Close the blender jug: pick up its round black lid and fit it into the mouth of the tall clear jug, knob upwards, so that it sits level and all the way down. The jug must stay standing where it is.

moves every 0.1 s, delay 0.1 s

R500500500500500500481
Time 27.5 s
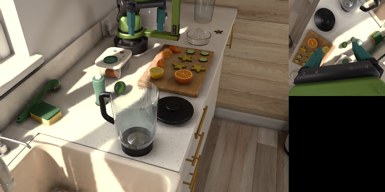C537 R496606474495599485411489455094e483547559

R504506497499500499500
R509515493497500498500
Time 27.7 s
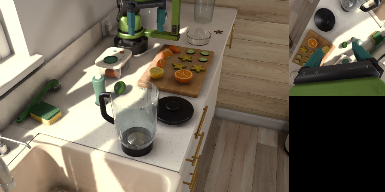C537 R496607474496599485411489455094e483547559

R515526489495500496500
R519534486494500495500
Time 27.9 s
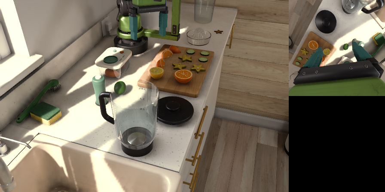C537 R499611472498598482411490456089e483547558

R520538484493500494500
R520539483493500494500
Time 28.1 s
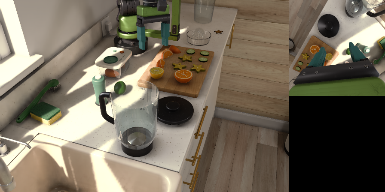C537 R503619469502598478411492456075e484548556

R518540483493500494500
R518540483492500494500
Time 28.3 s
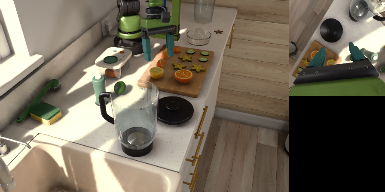C537 R508628465506596473410494456075e485549553

R516540483492500494500
R514540483492499494500
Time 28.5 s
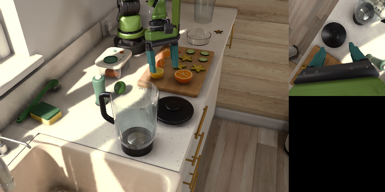C537 R512637461511594468410496457075e486551550

R512538484493500494500
R510534486494500495500
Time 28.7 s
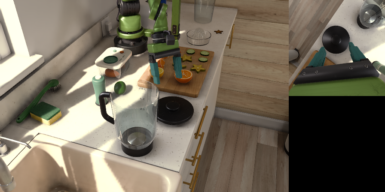C537 R515646458515592463410497456075e487553545

R507527489495500496500
R504520493496500497500
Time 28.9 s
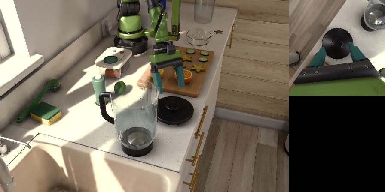C537 R517653455519589459410499457075e488556540

R502511496
hold
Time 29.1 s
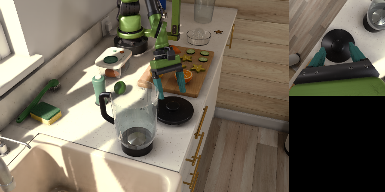C537 R518657454520588457410500457075e488558537

R500500499
hold
hold
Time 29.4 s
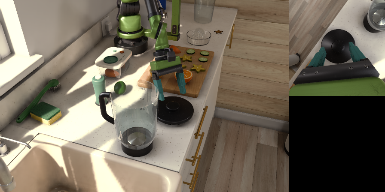C537 R518657453520588457410500457075e488559537

R500504498
R502511495
R503517494e506510489
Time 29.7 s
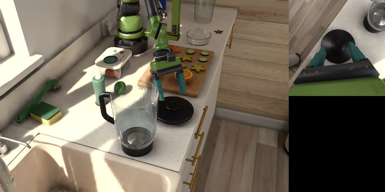C537 R518658453520588457410500457075e488559536

R502520496e508510489
R501517497e506508491
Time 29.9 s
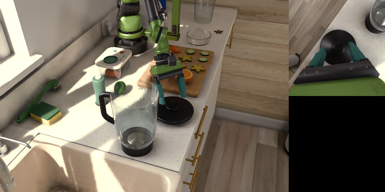C537 R518662452520588457410500457075e489561534

R501511498e502506494
R501505499e500503497
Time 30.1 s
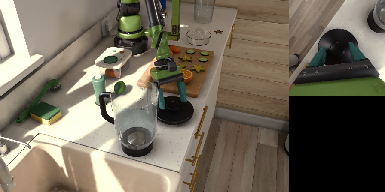C537 R519666451520588457410500457075e491563532

R500502500e500501499
hold
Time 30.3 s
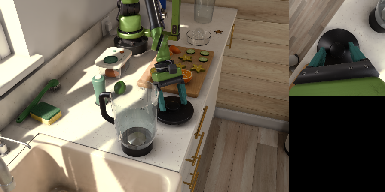C537 R519667451520588457410500457075e491564531

hold
R500500501500500500460
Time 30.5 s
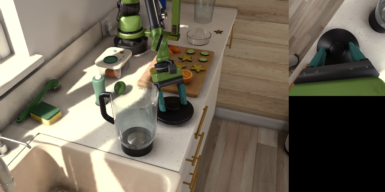C537 R519667451520588457410500457075e491564531

R500500501500500500460
R500500500500500500460
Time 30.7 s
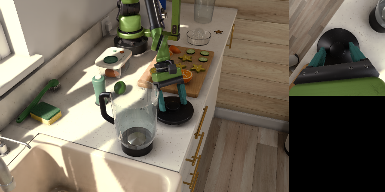C537 R519667451520588457410500457075e491564531

hold
R500500500500500500460
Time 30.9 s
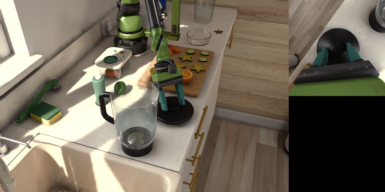C537 R519667451520588457410500457053e491564531

R500500500500500500490
R500500500500500500490
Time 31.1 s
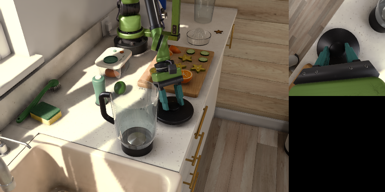C537 R519667451520588457410500457050e491564531

R500495500500500500490
R500487500
R500477499
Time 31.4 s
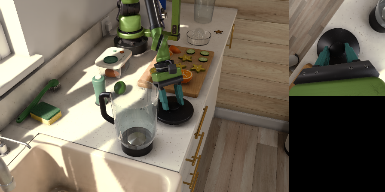C537 R519667451520588457410500457050e491564531

R500467499500502500500
R499459500500504500500
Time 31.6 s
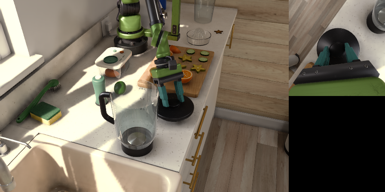C537 R519662451520588457410500457050e491562533

R499454500500505500500
R499452498500506500500
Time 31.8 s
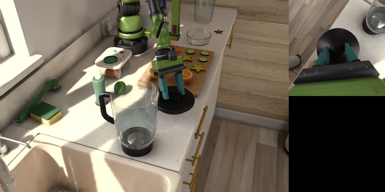C537 R519653451519588457409500460050e492558538

R498452498500506500500
R497452497500506500500
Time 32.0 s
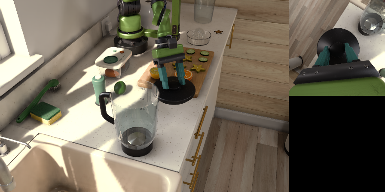C537 R518642451517588456407500464050e492555543

R495452495500506500500
R492453491500507500500
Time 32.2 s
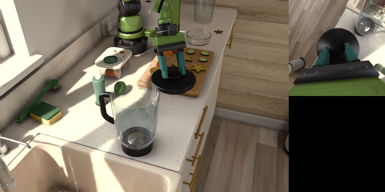C537 R518631450515588455405500468050e493553547

R488456486500506500500
R482462479500506500500
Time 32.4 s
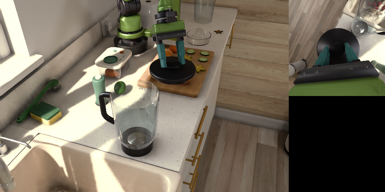C537 R516621448513588454404500473050e492553548

R476471473499506500500
R472481468499506500500
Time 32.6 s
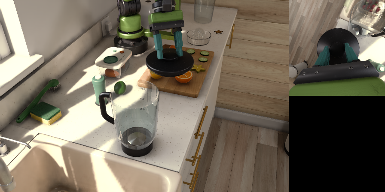C537 R512612444511588454403500477050e492554546

R469489464500507500500
R468496463500507500500
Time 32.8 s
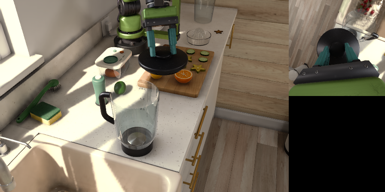C537 R507608437509588453402500482050e492557541

R468500463499506500500
R471502466499505500500
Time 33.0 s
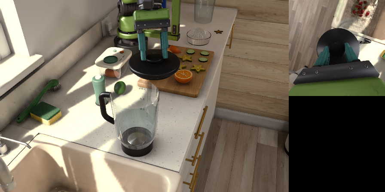C537 R500607428506588454401500487050e491563532

R475504470499504500500
R481504477499503500500
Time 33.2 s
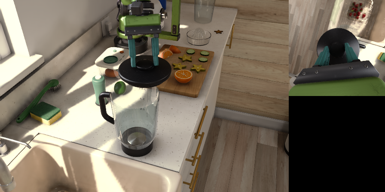C537 R493607421504588453400500492050e488570524

R487504484
R493502491
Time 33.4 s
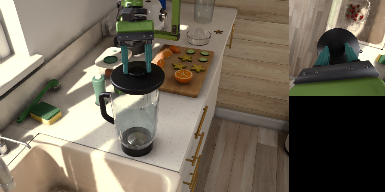C537 R489609415503588453400500494050e485578517

hold
R500499499
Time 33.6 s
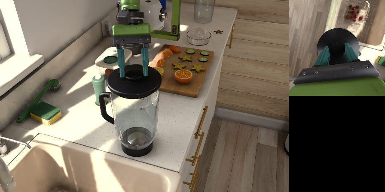C537 R487609413503588453400500494050e483583514

hold
hold
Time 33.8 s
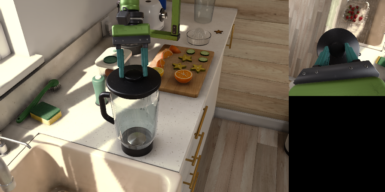C537 R487609413503588453400500494050e483584514

R500500500
R499505500
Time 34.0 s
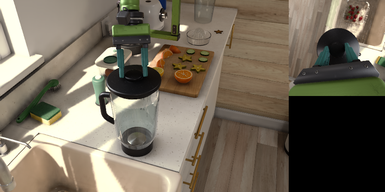C537 R487609413503588453400500494050e483584514

R500510500
R500512500
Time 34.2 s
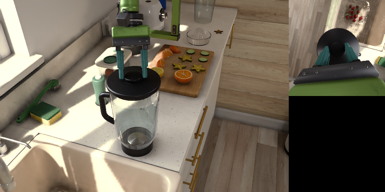C537 R487611413503588453400500494050e483583514

R500511501
R500509501
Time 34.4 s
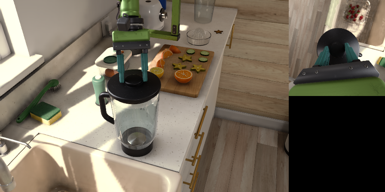C537 R487614413503588453400500494050e484581516

R500508500
R500507500
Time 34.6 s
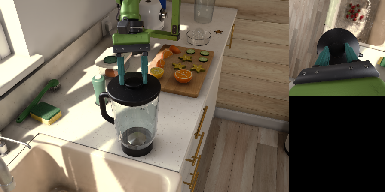C537 R487616413503588453400500494050e485579517

R500505500
R500503500
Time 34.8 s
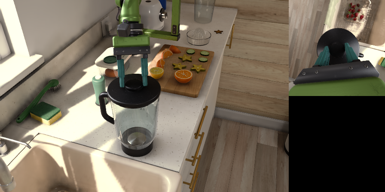C537 R487617413503588453400500494050e485579517

hold
hold
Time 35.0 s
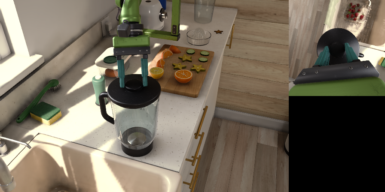C537 R487617413503588452400500494050e485578517

R500503500
R500508500
R500514500
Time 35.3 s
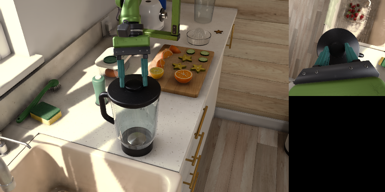C537 R487617413503588452400500494050e485578517

R500517500
R500517500
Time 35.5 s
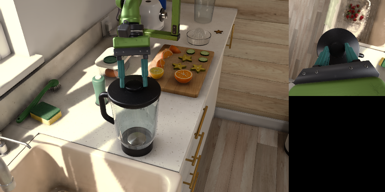C537 R487618413503587451400500494050e486577518

R500517500
R500517500
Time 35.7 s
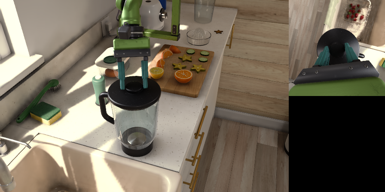C537 R487619413503587451400500494050e486577519

R500518500
R500519500
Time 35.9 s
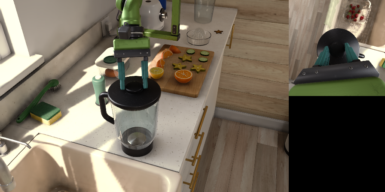C537 R487619413503587451400500494050e486576519

R500520500
hold
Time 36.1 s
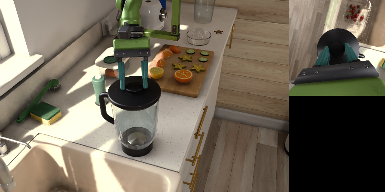C537 R487619413503587450400500494050e486576519

hold
R500519500503500500540
R500518500503500500540
